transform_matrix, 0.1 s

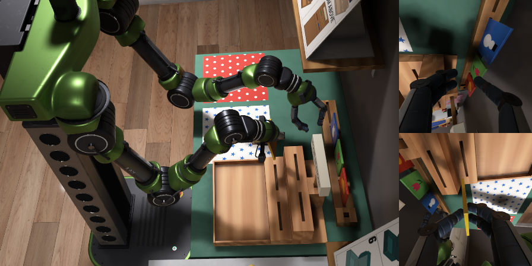R 546 -86 204, 21 41 -88, -98 9 -20, 1, tips 0 -9 145, 12 9 146, -12 9 147. L 688 4 153, 33 -41 -85, 94 13 30, 30, tips 0 24 146, 12 -23 146, -12 -23 146. Base. Camera 468 -940 1433, -9 58 -81, 100 3 -9
right matrix: 0.005 -0.977 0.214 0.546 -0.906 0.086 0.414 -0.086 -0.423 -0.196 -0.885 0.204; gripper: 0.001; thumb: 0.000 -0.009 0.145; index: 0.012 0.009 0.146; middle: -0.012 0.009 0.147
left matrix: 0.010 0.945 0.327 0.688 0.905 0.131 -0.405 0.004 -0.426 0.300 -0.854 0.153; gripper: 0.030; thumb: 0.000 0.024 0.146; index: 0.012 -0.023 0.146; middle: -0.012 -0.023 0.146
base: 0.000 0.000 0.000

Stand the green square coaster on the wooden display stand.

right matrix: 0.002 -0.979 0.205 0.546 -0.905 0.086 0.416 -0.091 -0.425 -0.186 -0.886 0.204; gripper: 0.000; thumb: 0.000 0.004 0.139; index: 0.012 -0.001 0.142; middle: -0.012 -0.004 0.141
left matrix: 0.017 0.946 0.322 0.734 0.905 0.122 -0.408 -0.030 -0.425 0.299 -0.854 0.139; gripper: 0.029
